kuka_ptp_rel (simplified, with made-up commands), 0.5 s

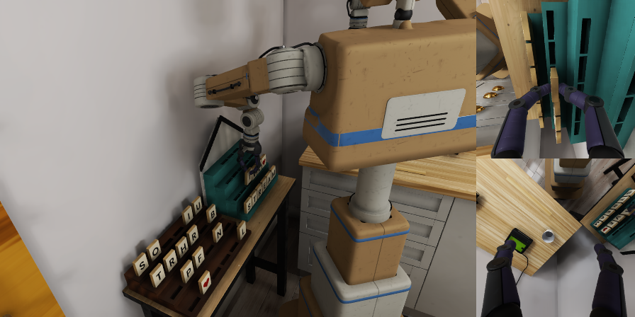R joints 126 3 -106 80 -84 38 74, 397 -101 1304, 0 0 -100, 0 100 0, 126, tips 0 -74 146, 0 74 147. L joints 66 42 -97 94 -68 -27 12, 355 326 946, 8 9 -99, 61 78 12, 7, tips 0 11 146, 0 -13 146. Torso joints 717. Base. Camera -705 515 1646, 85 -12 -51, -18 -98 -6

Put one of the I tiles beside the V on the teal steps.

L: PTP_REL {A1 -0.90, A2 -1.04, A3 -0.19, A4 -3.01, A5 1.18, A6 0.83, A7 -1.52}
L: GRIP(0.0)
